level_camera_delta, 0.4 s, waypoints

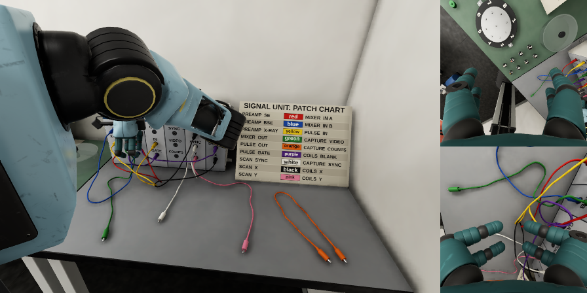R -267 369 600, 0 100 2, -12 -2 99, 26, tips 19 -22 110, 19 21 110, -19 21 109, -19 -21 109. L -662 158 548, 0 100 0, 69 0 73, 112, tips 19 66 131, 19 -66 131, -19 -66 131, -19 66 131. Base. Camera 520, 1 48 88, 100 -3 0

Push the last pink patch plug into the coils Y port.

R604527463500568501501t500500500i500500500m500500500r500500500 L500500500500500500500
